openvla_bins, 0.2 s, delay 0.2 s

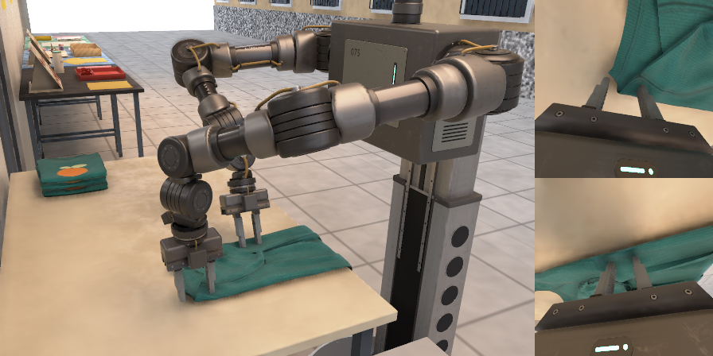R -41 153 1157, 14 99 3, 91 -14 40, 30. L -143 225 959, 3 92 38, 90 -19 38, 49. Base. Camera 583, 1 -93 -36

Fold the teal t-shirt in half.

128 128 128 128 128 128 69 128 128 128 128 128 128 115 128 128 128
